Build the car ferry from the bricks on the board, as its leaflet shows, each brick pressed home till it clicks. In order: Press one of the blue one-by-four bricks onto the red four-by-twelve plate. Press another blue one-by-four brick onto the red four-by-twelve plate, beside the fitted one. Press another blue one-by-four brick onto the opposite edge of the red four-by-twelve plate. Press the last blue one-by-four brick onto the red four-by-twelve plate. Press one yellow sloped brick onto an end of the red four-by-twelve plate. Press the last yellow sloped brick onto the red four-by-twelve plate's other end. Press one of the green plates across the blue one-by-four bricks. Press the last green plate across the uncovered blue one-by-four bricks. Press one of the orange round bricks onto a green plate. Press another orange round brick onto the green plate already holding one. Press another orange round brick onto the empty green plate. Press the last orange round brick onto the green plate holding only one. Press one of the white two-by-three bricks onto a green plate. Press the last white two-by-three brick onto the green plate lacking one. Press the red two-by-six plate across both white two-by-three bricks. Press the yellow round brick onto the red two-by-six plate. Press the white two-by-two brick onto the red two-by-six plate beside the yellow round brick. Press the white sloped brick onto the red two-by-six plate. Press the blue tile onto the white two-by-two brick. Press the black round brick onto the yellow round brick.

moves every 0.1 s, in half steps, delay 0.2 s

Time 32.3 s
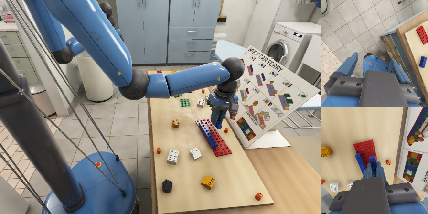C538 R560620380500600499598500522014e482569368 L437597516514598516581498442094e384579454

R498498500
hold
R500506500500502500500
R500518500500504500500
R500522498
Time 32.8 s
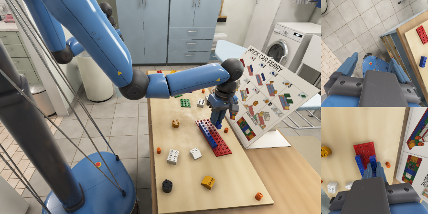C538 R560620381500600500597500524014e481569368 L437597516514598516581498442094e384579454

R500520498
R500514500
R500508500
R500504500
R500504500
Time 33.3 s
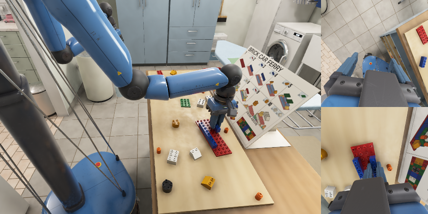C538 R560625380500600500597500523014e481569368 L437597516514598516581498442094e384579454

R500504500
R500502500
R500506500
R500512500
R500518500
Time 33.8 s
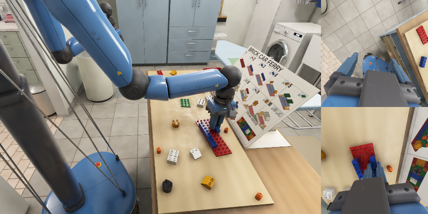C538 R560626381500600500597500523014e481569368 L437597516514598516581498442094e384579454

R500524500
R500520500
R498512500
R498508500
hold
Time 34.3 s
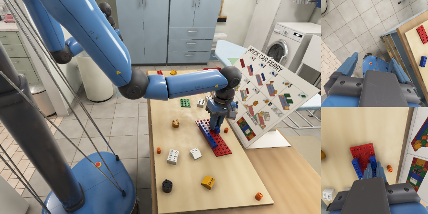C538 R560627381500600501597499523014e482569368 L437597516514598516581498442094e384579454

hold
hold
R500508500500502500500
R500510500
R500516500
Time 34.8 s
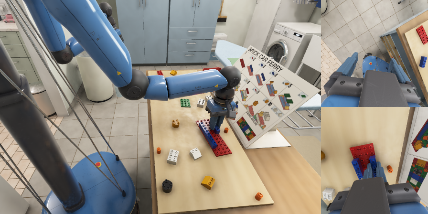C538 R560627381500600500597500523014e481569368 L437597516514598516581498442094e384579454

R500520500
R500520500
R500522500
R500512500
R500502500
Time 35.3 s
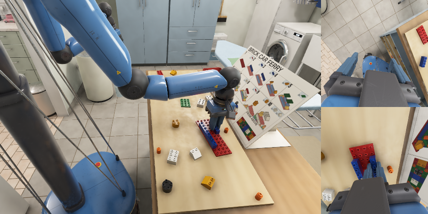C538 R560628381500600500597500522014e482569368 L437597516514598516581498442094e384579454

R500500500
hold
hold
hold
hold
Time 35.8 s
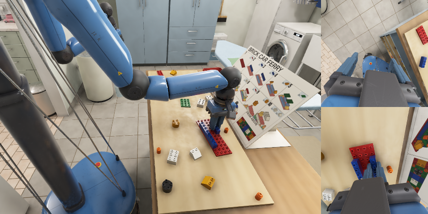C538 R561628381500600500598500522014e481569368 L438597516514598516581498442094e384579454

hold
R500500500500500500517
hold
hold
hold
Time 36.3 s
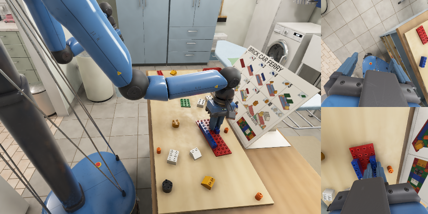C538 R560628381500600500598500522014e481569368 L437597516514598516581498442094e384579454

hold
hold
hold
R500490500
R498476502500502500500
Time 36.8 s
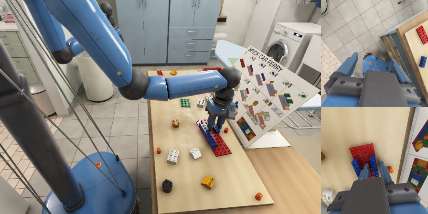C538 R560628381500600500598500522031e481569368 L437597516514598516581498442094e384579454

R487466517500504500500
R470462540500508500500
R450470567500514500500
R432488590500520500500
R424498602500522502500
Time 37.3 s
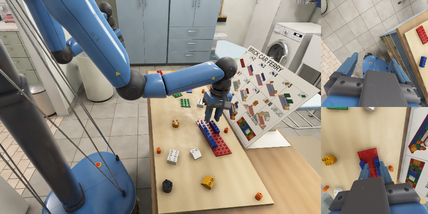C538 R554619389501600500599499515031e477571370 L438597516514598516581498442094e384579454

R422500603500522502500
R422500605500522500500
R422502603502522500500
R422500605502524502500
R422500605502524502500
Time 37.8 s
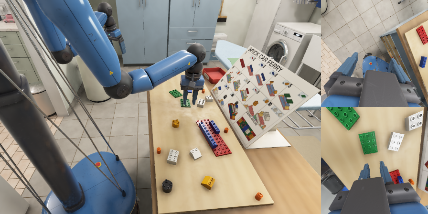C538 R535619416501600499600499496031e467574376 L437597516514598516581498442094e384579454

R422500605502522500500
R422502605500522500500
R421500607500522502500
R421500607502522502500
R426506600502522500500
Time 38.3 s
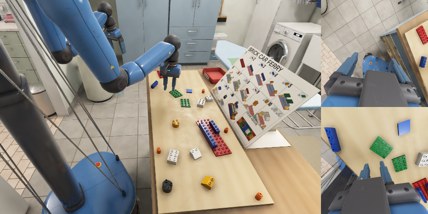C538 R511619448500600499596499472031e461573387 L437597516514598516581498442094e384579454

R432512590502520500500
R450516567502514500500
R472518538502508500500
R489512517
hold
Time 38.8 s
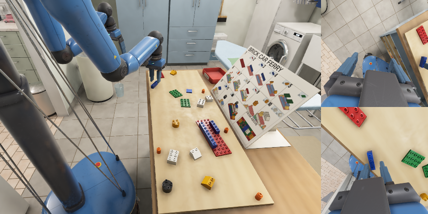C538 R496622468501600499591499458031e459570397 L437597516514598516581498442094e384579454

hold
hold
R500514500500502500500
R500528500
R500526500
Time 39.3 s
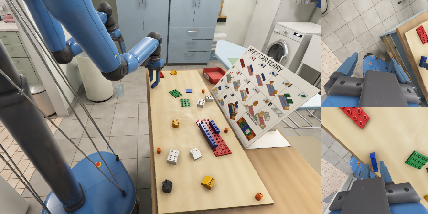C538 R495624469500600500590500457031e459569398 L437597516514598516581498442094e384579454

R500518500
R500510498
hold
hold
hold
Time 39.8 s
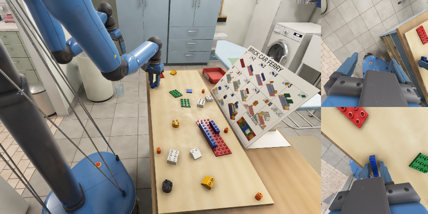C538 R495629469500600500590500457031e459569398 L437597516514598516581498442094e384579454

R500500500500500500469
hold
hold
hold
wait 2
R500496500500502500500
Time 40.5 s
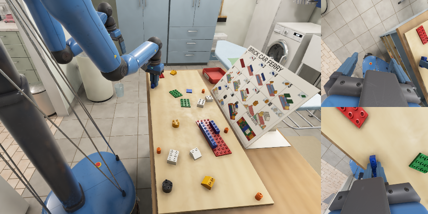C538 R495629469500600500590500457015e459569398 L437597516514598516581498442094e384579454

R504486492500506500500
R513472479500514500500
R533454448500534502500
R553444419500554502500
R564456402500566500500
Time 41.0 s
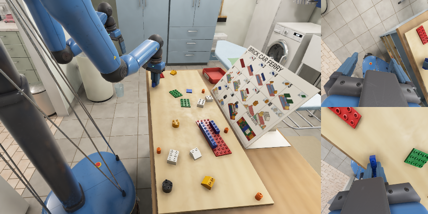C538 R497624466500600500586500449014e459570396 L437597516514598516581498442094e384579454

R571476394498572500500
R575492390498574500500
R573500390498574500500
R573500390498576500500
R575500388498576500500
